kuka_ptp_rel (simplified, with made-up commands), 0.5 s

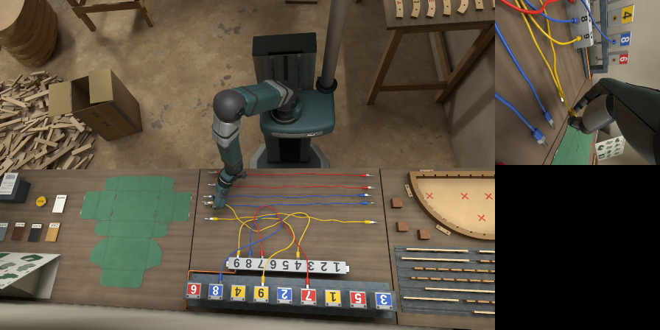R joints 40 40 135 -45 -53, 410 -321 75, -2 -61 -79, 100 -2 -1, 2, tips 14 35 123, 16 59 125, 7 45 63. Torso joints 700. Base. Camera 755 30 1388, -37 -14 -92, -5 99 -14

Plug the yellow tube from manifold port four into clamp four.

PTP_REL {A1 0.83, A2 -12.40, A3 6.67, A4 10.35, A5 -14.93}
GRIP(0.0)
SET_thumb({thumb_x 0.8, thumb_y 2.1, thumb_z -1.1})
SET_index({index_x 0.8, index_y -2.7, index_z -1.6})
